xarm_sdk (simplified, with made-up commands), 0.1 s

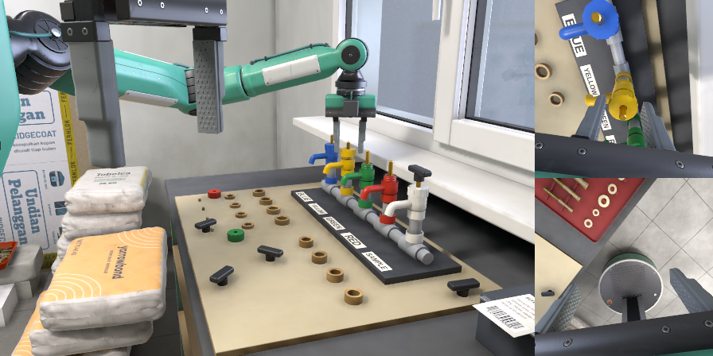R 557 -38 344, 0 0 -100, 0 -100 0, 110. L 499 715 170, 0 0 -100, 96 28 0, 43. Base. Camera 760 -305 403, -40 87 -28, 91 41 -2
right.set_servo_cartesian([557.2, -38.3, 344.3, 179.9, 0.1, 0.0])
right.set_gripper_position(850)
left.set_servo_cartesian([499.0, 715.3, 169.9, -179.8, 0.1, 106.5])
left.set_gripper_position(333)
base.move(0.0, 0.0, 0.0)

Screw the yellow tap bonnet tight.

right.set_servo_cartesian([557.3, -38.3, 344.0, 179.8, 0.2, 0.0])
left.set_servo_cartesian([499.2, 714.6, 168.5, -179.8, 0.1, 135.5])
base.move(-0.1, 0.0, 0.0)
